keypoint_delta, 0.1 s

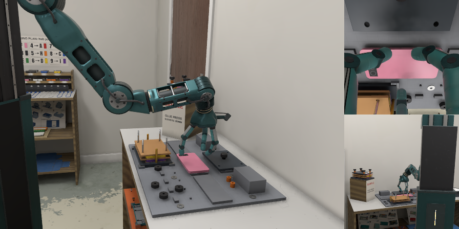R 120 356 929, 0 100 0, -26 0 -97, 67, tips 0 -25 152, 22 13 152, -65 38 153. Base. Camera 425, 1 24 97, 100 -3 0

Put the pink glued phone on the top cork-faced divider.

R499523501501500504500499495t500500500i500500500m498501500 B500500500
